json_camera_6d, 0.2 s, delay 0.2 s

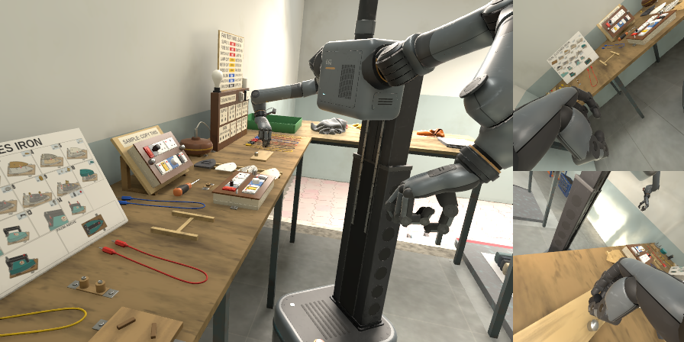R 45 -143 1739, -6 95 30, 27 31 -91, 11, tips 17 31 123, 24 58 125, 6 59 125, -13 41 61. L 280 105 594, -6 95 30, 95 15 -29, 11, tips 17 -27 108, 26 -66 109, 6 -44 75, -13 -40 67. Base. Camera 463, 6 -95 -30
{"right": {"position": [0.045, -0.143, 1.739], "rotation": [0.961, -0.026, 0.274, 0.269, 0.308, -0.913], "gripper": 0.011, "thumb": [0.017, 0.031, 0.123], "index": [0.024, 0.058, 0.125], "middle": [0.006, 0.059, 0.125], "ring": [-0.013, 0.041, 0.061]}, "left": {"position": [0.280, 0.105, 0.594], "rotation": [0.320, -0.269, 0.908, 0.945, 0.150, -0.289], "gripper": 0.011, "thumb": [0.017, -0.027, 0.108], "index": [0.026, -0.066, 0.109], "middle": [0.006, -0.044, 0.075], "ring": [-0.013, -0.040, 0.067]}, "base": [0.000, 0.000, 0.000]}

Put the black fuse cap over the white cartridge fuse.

{"right": {"position": [-0.023, -0.176, 1.662], "rotation": [0.854, -0.109, 0.509, 0.517, 0.288, -0.806], "gripper": 0.000, "thumb": [0.019, 0.045, 0.119], "index": [0.023, 0.049, 0.122], "middle": [0.006, 0.051, 0.122], "ring": [-0.013, 0.041, 0.058]}, "left": {"position": [0.280, 0.105, 0.594], "rotation": [0.320, -0.269, 0.908, 0.945, 0.150, -0.289], "gripper": 0.011, "thumb": [0.017, -0.027, 0.108], "index": [0.026, -0.066, 0.109], "middle": [0.006, -0.044, 0.075], "ring": [-0.013, -0.040, 0.067]}, "base": [0.000, 0.000, 0.000]}
